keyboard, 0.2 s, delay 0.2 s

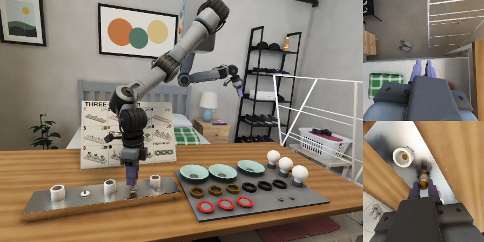R -138 378 621, 0 100 0, -7 0 -100, 24. L 471 175 1588, 46 87 17, 5 17 -98, 14. Base. Camera 446, 2 26 97, 100 -8 0

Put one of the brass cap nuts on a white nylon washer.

R> f2 x5
